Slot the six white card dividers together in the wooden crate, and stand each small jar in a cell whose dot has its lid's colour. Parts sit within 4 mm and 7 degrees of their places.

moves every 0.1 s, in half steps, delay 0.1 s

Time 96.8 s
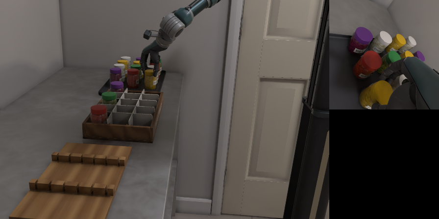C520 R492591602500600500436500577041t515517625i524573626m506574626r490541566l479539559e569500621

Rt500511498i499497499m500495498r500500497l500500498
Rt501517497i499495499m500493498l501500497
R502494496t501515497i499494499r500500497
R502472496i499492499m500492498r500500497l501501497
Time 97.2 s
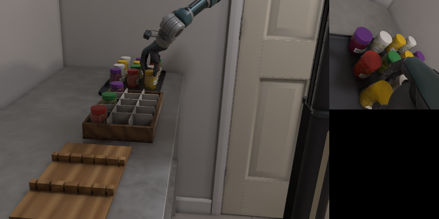C520 R492591602500600500436500577040t515519624i524573625m507574625r490540564l479539557e569500621

R502446499r500500497
R503416498t501514498r500500497l500500498
R500398490r500501497l500500498e514454517
R489412459e488476503
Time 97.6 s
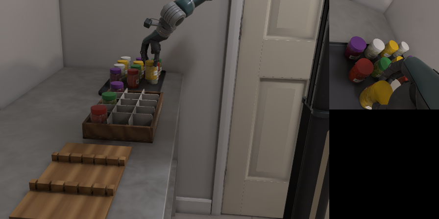C520 R492575601500600500436500577039t515518624i523572626m507573625r490541559l479540554e572493624

R478444425r500501497l500501498e463508489
R469474400e440534473
R466492393e428544462
R467498390t501515497r500501499l500501499e425546454
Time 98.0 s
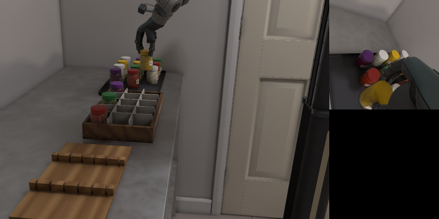C520 R485568582500600501436500577039t515518624i523572626m507573625r490542557l478541552e560498619

R469498390e425544447
R469496390e425542439
R467498390498500501500e428538433
R467498390e429532427
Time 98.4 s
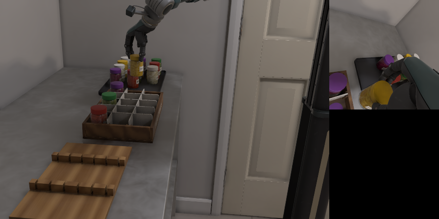C520 R479568562500600501436500577039t515518624i523572626m507573625r490542556l478542551e547505610

R467496390
R467496390
R468498391
R468498391e445514407
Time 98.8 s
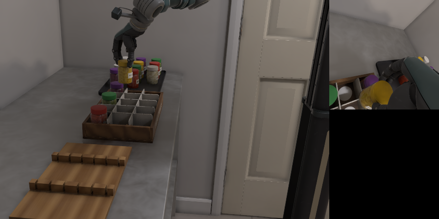C520 R471568539500600500436500577039t515518624i523572626m507573625r490542556l478542551e532512593

R468496391e448506405
R468496391e453504402
R470498395e463504402
R476496415e473500417
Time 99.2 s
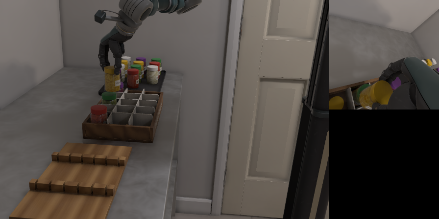C520 R462567513500600500436500577039t515518624i523572626m507573625r490542556l478542551e519515567

R485496438e482496442
R493498468
hold
hold
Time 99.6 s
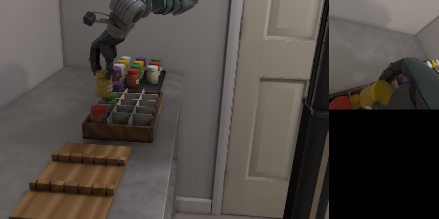C520 R460567505500600501436500577039t515518624i523572626m507573625r490542556l478542551e517514559

hold
R499514503
R499532506
R501546504
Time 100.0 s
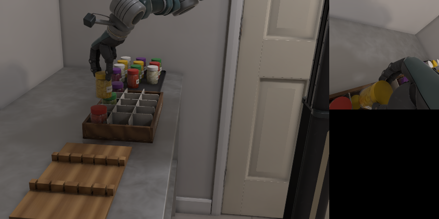C520 R459571506500600500436500577039t515518624i523572626m507573625r490542556l478542551e517516559

R502554499
R502558499500500500500
R503556498
R503546498e505512487
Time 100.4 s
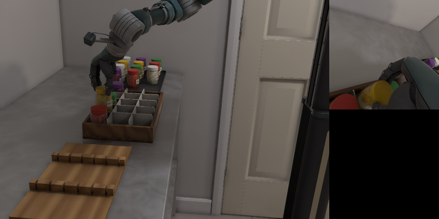C520 R459583506500600500436500577039t515518624i523572626m507573625r490542556l478542551e520520556

R502536496e504506488
R501524497
R502514499
R502508499
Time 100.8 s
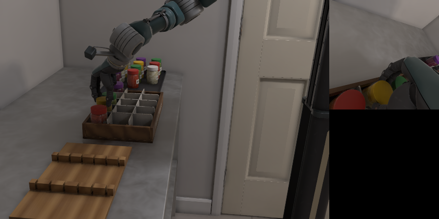C520 R459589506500600500436500576039t515518624i523572626m507573625r490542556l478542551e521522555

R502506499
hold
hold
Rt501508499i500496499m500496499
R503498498t500501500i500500501m500499500
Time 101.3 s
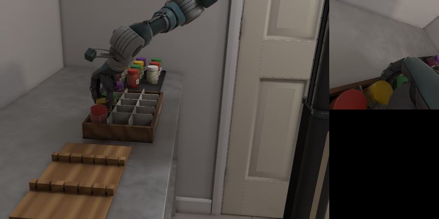C520 R459590506500600500436500577040t515518624i524572625m507573625r490542556l478542551e521522554

Rt500499500i500501500m500501500
Rt500499500i500502500m500502500
Rt500499500i500502500m500503500
R502494499t500498500i500503500m500503500
R502474499t500494500i500508500m500506500r500500503l500499503
R502452503t500495500r500499504
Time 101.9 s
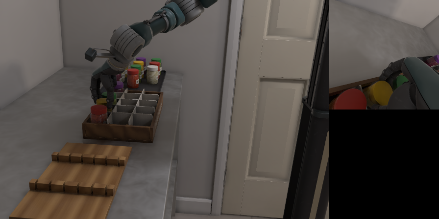C520 R459590506500600500436500577046t515515624i524575626m507577625r490542556l478542551e521522555

R506444527t500498500r500497504l501498506
R510450558r500499505e501480567
R513472588r500500504l500500503e512482586
R516494603r500501503l500500502e525488591
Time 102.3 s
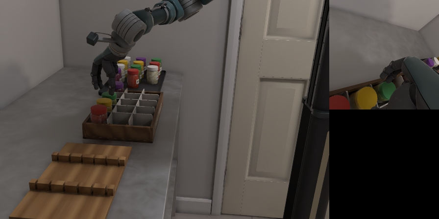C520 R460579512500600500436500577055t515511624i524582626m507581625r490540562l479539557e521519563

R518504609r500500502e534490590
R517504607r500500502e539486587
R518504606l501500501e542484583
R518504606r500500501e545482578
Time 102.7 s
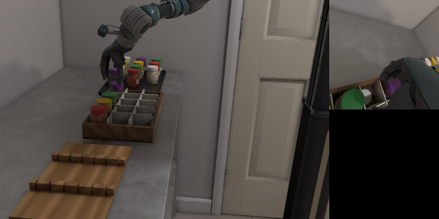C520 R464579538500600500436500577055t515511624i524582626m507581625r490541565l478539559e530515588

R517504607e548478574
R517504607e550476570
R517504607e551474565
R517504607e552472559
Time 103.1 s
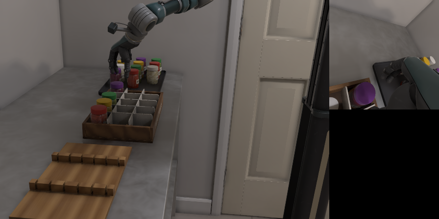C520 R467580559500600500436500577055t515511624i524582626m507581625r490541566l479539559e539511600

R517502607e551470555
R518504606e552470549
R517502604e551470543
R517502600e546472536
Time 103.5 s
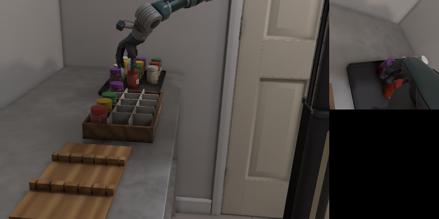C520 R471581582500600500436501577055t515511624i524582626m507581625r490541566l479539559e550505611

R514502582e535478527
R510502558
R506500530
hold
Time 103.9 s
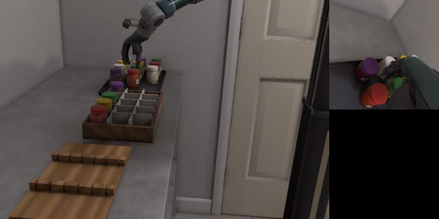C520 R474582601500600499436501577055t515511624i524582626m507581625r490541566l479539559e558500617

hold
hold
hold
R503516501503500501500
